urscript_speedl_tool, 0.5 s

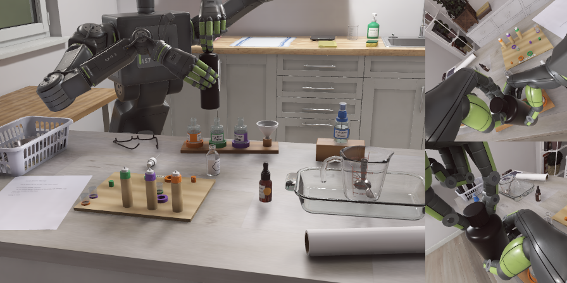R -19 297 1479, 72 60 35, 44 -1 -90, 48, tips 14 15 124, 21 78 125, 3 80 125, -13 77 122, -28 76 109. L -21 208 1477, 1 100 0, 3 0 100, 23, tips 13 -26 124, 24 -63 126, 6 -65 125, -9 -40 62, -21 -40 56. Base. Camera 512, -1 32 95, 100 3 0

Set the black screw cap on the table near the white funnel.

speedl(in_tool([-0.001, 0.000, -0.002, 0.00, 0.00, 0.00]), a=5) # right
rq_move(166) # right
set_thumb([0.000, 0.000, 0.000]) # right
set_index([0.000, 0.000, 0.000]) # right
set_middle([0.000, 0.000, 0.000]) # right
set_ring([0.000, 0.000, 0.000]) # right
set_little([0.000, 0.000, 0.000]) # right
speedl(in_tool([0.001, -0.002, 0.000, 0.00, 0.01, -1.86]), a=5) # left
rq_move(234) # left
set_thumb([0.002, 0.002, 0.000]) # left
set_index([0.000, 0.000, 0.000]) # left
set_middle([0.000, 0.000, 0.000]) # left
set_ring([-0.001, -0.001, -0.008]) # left
set_little([-0.001, -0.001, -0.007]) # left
set_base([0.000, 0.000, 0.000])
